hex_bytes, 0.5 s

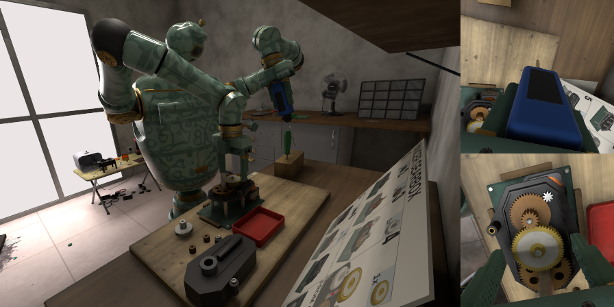R -7 257 586, -1 100 1, 77 1 -64, 72. L 173 70 721, 23 95 -19, 73 -30 -62, 42. Base. Camera 390, -2 31 95, 100 6 0

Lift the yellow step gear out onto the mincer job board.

7F27FC8C17F5801800582800800800800800800B5C800800800
